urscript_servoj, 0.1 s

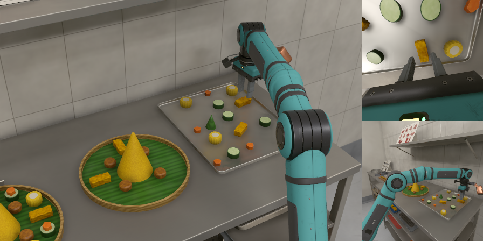R joints 15 28 67 0 85 64, 902 -222 57, 0 0 -100, 98 20 0, 38. Base. Camera -423 566 1023, 75 -31 -58, -37 -93 2
servoj([0.2586, 0.4806, 1.1725, 0.0020, 1.4793, 1.1085])
rq_move(167)
set_base([0.000, 0.000, 0.0000])

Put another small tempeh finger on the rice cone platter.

servoj([0.2565, 0.4792, 1.1740, 0.0022, 1.4791, 1.1100])
set_base([0.000, 0.000, 0.0001])
